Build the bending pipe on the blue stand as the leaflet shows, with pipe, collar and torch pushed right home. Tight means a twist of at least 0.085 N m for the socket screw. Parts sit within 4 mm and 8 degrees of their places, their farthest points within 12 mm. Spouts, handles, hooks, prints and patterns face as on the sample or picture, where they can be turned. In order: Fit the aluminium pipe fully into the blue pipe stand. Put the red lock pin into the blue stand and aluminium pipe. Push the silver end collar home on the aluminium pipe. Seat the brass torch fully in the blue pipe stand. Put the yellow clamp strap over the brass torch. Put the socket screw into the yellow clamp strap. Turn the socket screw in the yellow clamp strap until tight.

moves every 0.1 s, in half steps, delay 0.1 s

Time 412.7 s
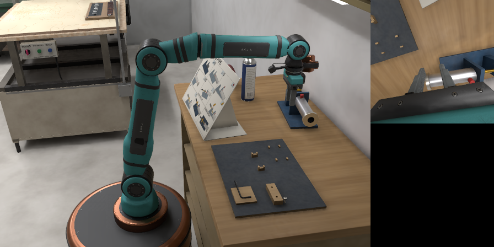C529 R600676604500600501495499600036

R467510369
R466510369
R467514371498498502500
R468514371
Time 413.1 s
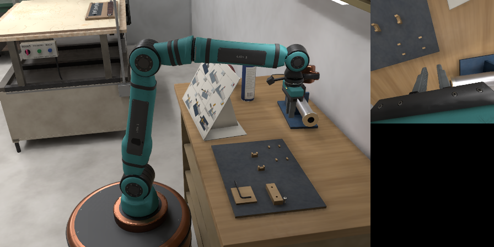C529 R594678581500600501493499600024

R469516371498498500500
R469516370498498500500
R468516372
R467518373498498500500
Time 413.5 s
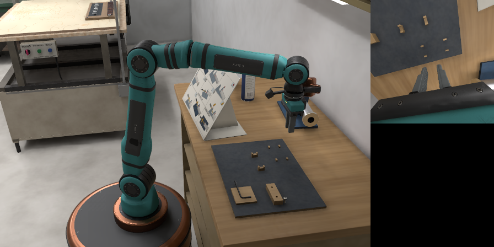C529 R589682559500600501492499600024

R467518373498498500500
R467520371
R469520370498498500500
R469522372500498500500
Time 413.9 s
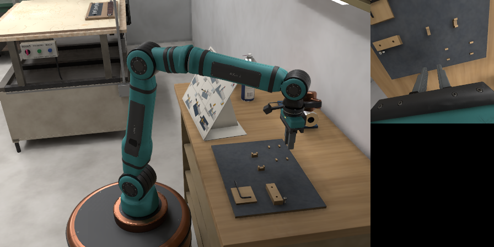C529 R584685536500600500491500600024

R467520374
R466520373498498500500
R467520371498496502500
R469522377
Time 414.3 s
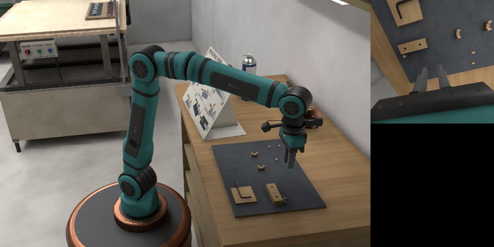C529 R579689514500600501489499599024

R473528392
R479534415
R485536448
R491532475
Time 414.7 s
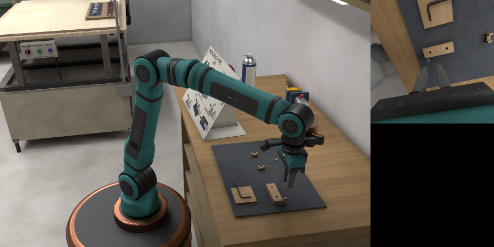C529 R574695496500600501488499599024

R495518493
R498506500
hold
hold
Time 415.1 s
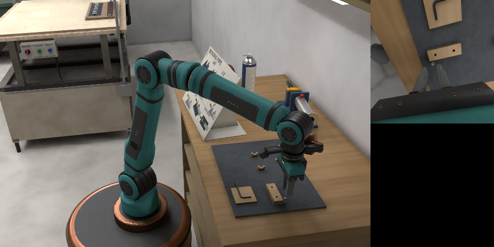C529 R574698494500600500488500599024

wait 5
R498496504
R497496506
hold
hold
hold
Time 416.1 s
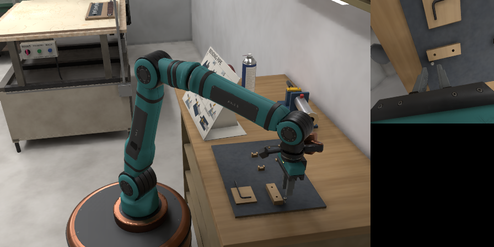C529 R574698494499600500488500599024

R500518502
R502536504
R502546504500498498500
R502536504
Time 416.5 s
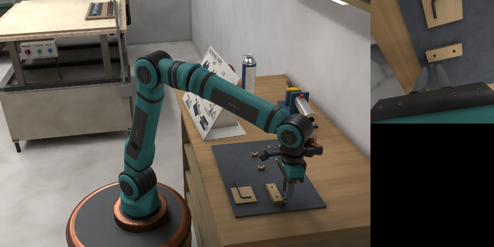C529 R574703494499600500488500599024

R498520504
hold
hold
hold
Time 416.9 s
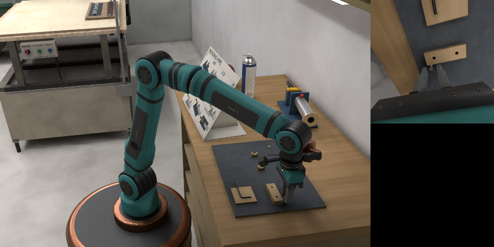C529 R574707495500600500487500599024

R498496502500500500476
hold
hold
hold
hold
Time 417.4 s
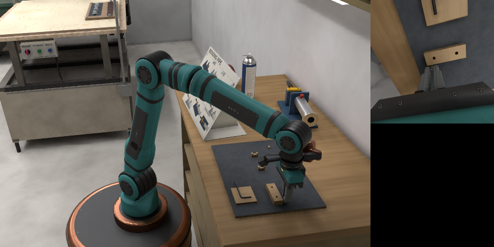C529 R574706495500600500487500599009

hold
R499468504
R500440512500494500500
R507426537498482500500
R511436564500468500500
R518454584500458500500
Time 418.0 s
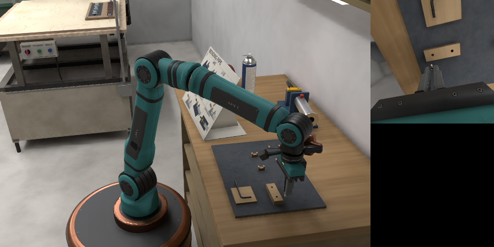C529 R575699497500600500484500599009

R518468592500454500500
R519476593500452500500
R518478593500452500500
R519478591502452501500
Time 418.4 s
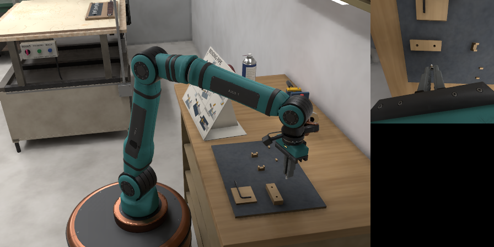C529 R578693511500600499459501591009

R520478592502452501500
R518478593501452498500
R518478593501454498500
R517478592501454498500
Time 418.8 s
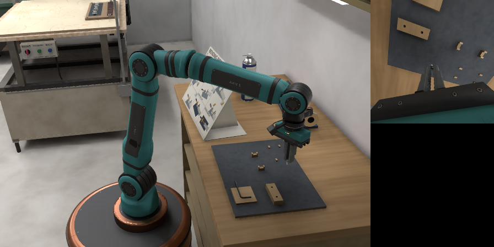C529 R582690527500600500435500576009

R519478592500454500500
R520478592500452500500
R519478594500452500500
R520480593503452501500
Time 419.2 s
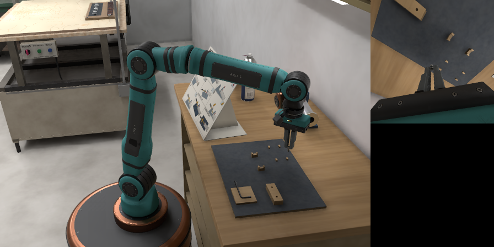C529 R585686543500600499416501555009

R519482593503454501500
R518482593502454499500
R518482594500454500500
R517482593500452500500
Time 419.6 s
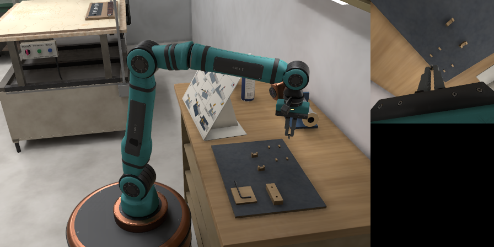C529 R589684559500600500404500529009

R519482592500452500500
R519482592500452500500
R519482593500452500500
R518484594502452500500
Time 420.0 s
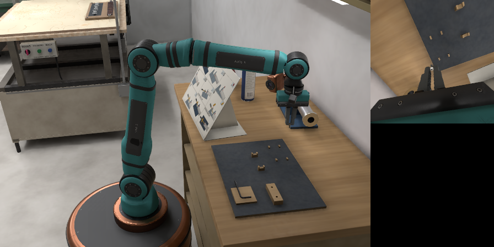C529 R593681574500600500400500500009

R519486593502454500500
R520486593502454500500
R519486594500454500500
R519486595501452498500
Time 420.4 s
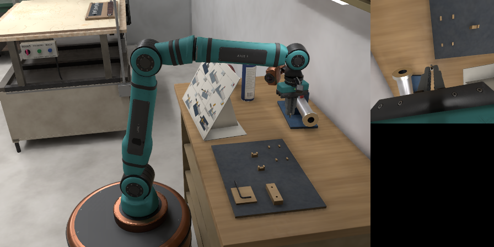C529 R596679590500600500404500473009

R518486593501452498500
R517486592501452498500
R518486592500452500500
R520488594500454500500
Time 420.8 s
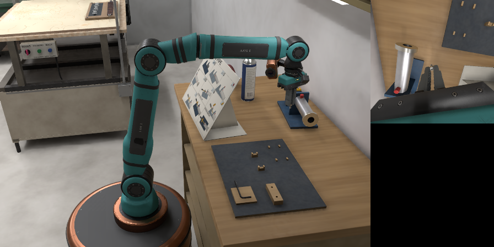C529 R600677606500600500416500446009

R520490594502454501500
R520490593502454501500
R518490591500452500500
R520490592500452500500
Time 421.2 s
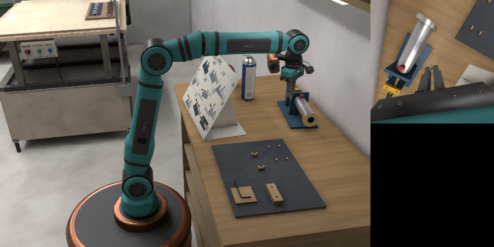C529 R604675622500600500434500425009

R520490593502452499500
R519490593502452499500
R519490592502452499500
R519490593500454500500
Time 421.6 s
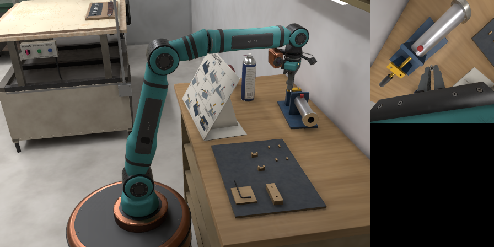C529 R607674638500600500458500409009

R518490592500454500500
R519494590500454500500
R519500590502454500500
R516522580502458500500
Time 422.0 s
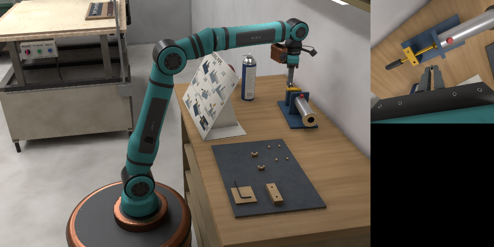C529 R611672654500600499485499401009

R513542563502466500500
R506550538500480500500
R503542516500490500500
R500524504
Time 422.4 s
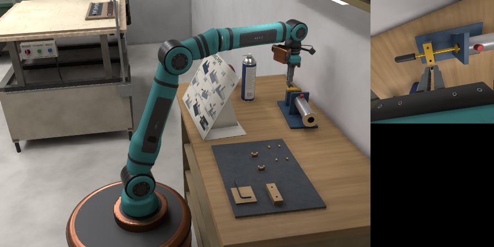C529 R614678666500600500507500400009

hold
hold
hold
R498498498
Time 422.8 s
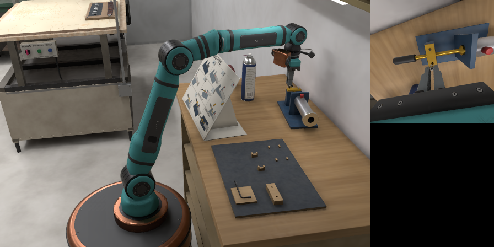C529 R614682667500600500508500400009

hold
hold
hold
hold
R498496496
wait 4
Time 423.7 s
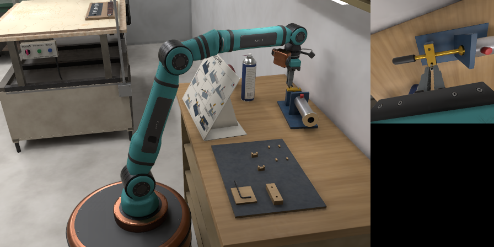C529 R614682667500600500508500400009

R498500498
R498506498
R498510496
R498512496
R498510496
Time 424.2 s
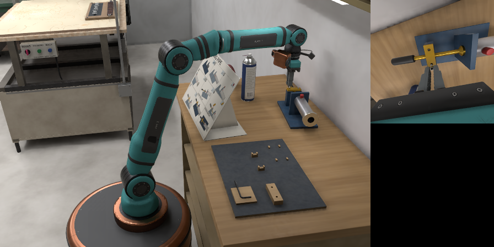C529 R614683666500600500508500400009

R498512498
R498512498
R498512498
R498510498
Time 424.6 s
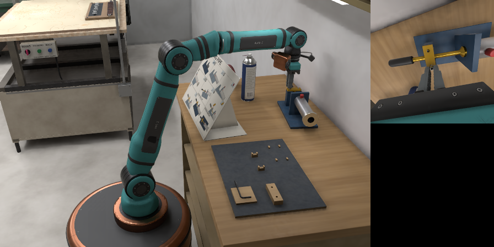C529 R614686666500600500508500400009

hold
R498496498
hold
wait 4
R498496498500500500510
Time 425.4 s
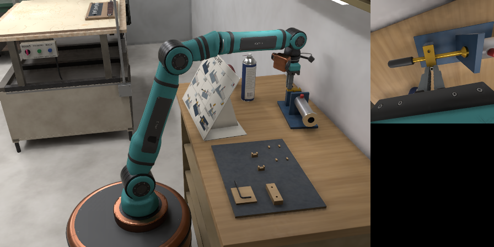C529 R614686666500600500508500400008

R498496498500500500508
hold
R502498498
R506498499
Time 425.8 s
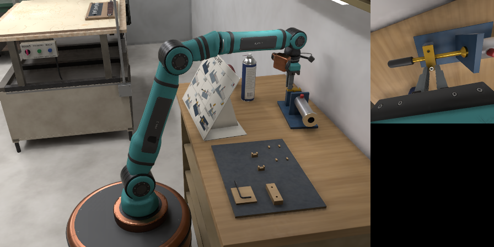C529 R614686666500600500508500400016

R506498499
hold
hold
R498498498500500498484
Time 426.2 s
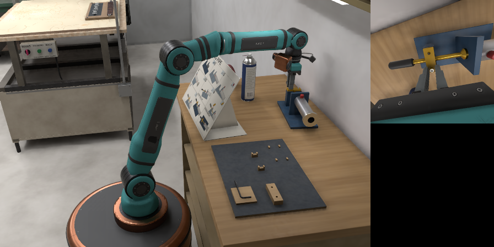C529 R615686666500600500508500400016

hold
hold
hold
R498498498500512500500
R498498498500552500500
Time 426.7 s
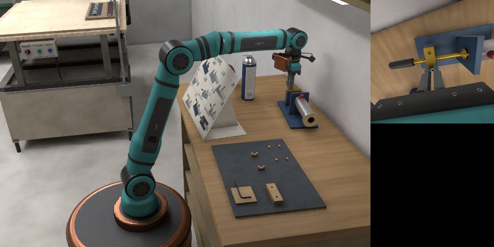C529 R615686667500600500508500400008

R498498498500594500500
R500498498500626500500
R500498498502636500500
R499498498502638499500
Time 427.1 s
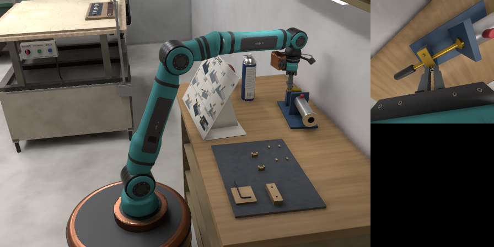C529 R615686667500600500465500406008

R499498498502638499500
R500498497500638500500
R499498497500638500500
R499498497501638498500
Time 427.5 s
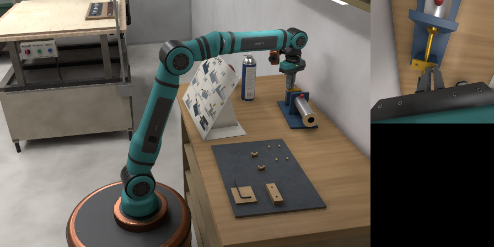C529 R615686667500600500407500463008

R498498498500640498500
R500498498502640498500
R499498498502640499500
R499498498501638497500
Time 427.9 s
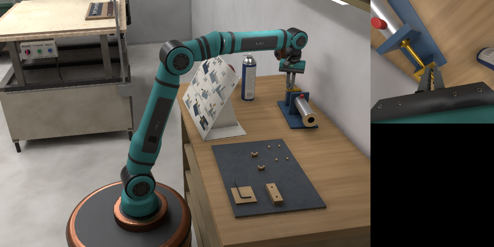C529 R615687667500600500410500543008

R500498497499638498500
R500498497498638499500
R499498497500638500500
R499498498501638498500
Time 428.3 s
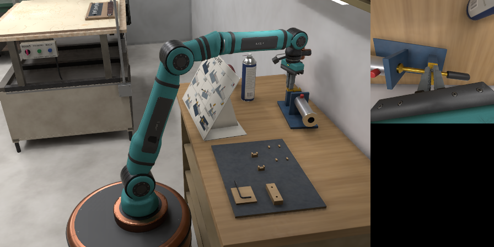C529 R615687667499600500471500596008

R500498498500638498500
R499498496498638498500
R499498496497638499500
R501498497499640498500
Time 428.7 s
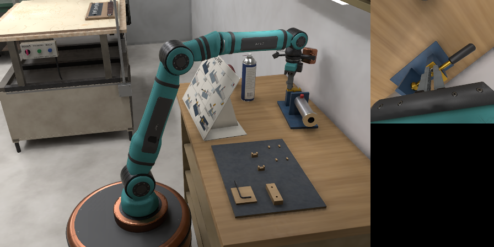C529 R615687667500600501550500586008

R500498497500640500500
R500498497500640500500
R499498497500638500500
R498498498498638500500
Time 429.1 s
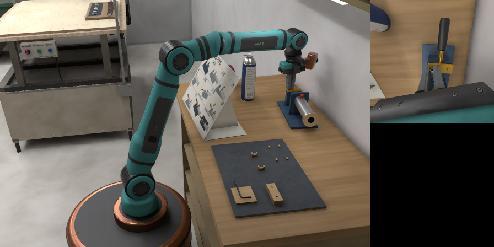C529 R615687667500600501598500521008

R500498496498638500500
R499498496500638500500
R498498496500628500500
R500498497500588500500
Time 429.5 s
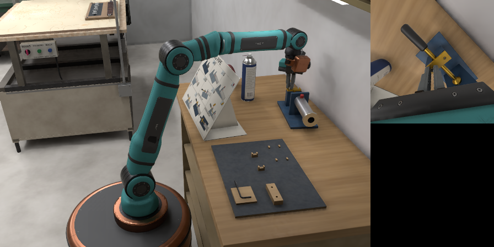C529 R615687667500600500582500442008

R500498497
R499498497500512500500
R499498497500502500500
hold
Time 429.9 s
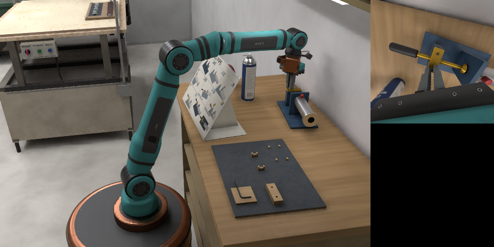C529 R615687667500600500553500415008

hold
R498498499500500500500
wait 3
R498498499500500500500
hold
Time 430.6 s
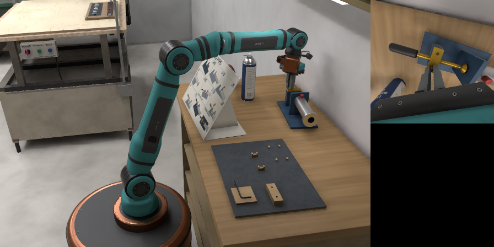C529 R615687667500600500553500415008

hold
hold
R498498499500460500510
R499498497500420500508
R499498497500384500500
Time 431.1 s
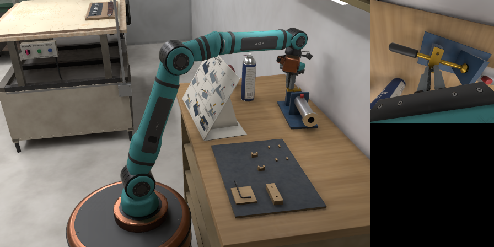C529 R615687667500600500556500417019

R499498499500372500500
R497498500502364499500
R497496499502362499500
R498496499500360500500
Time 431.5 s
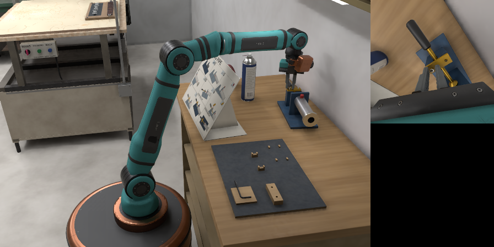C529 R615687667500600500597500475016

R498496498500360500500
R498498498500360500500
R499498497501360498500
R498498499501362498500
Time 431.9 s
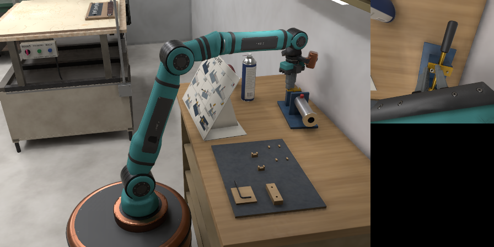C529 R615687667500600500583501555016

R499496499501360499500
R497496499500360500500
R499496498500360500500
R498498498500362500500
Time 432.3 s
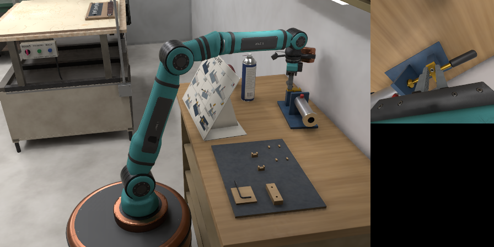C529 R615687667500600500515500599016

R498498498500362500500
R499498498500360500500
R498496499502360501500
R498496499502360501500
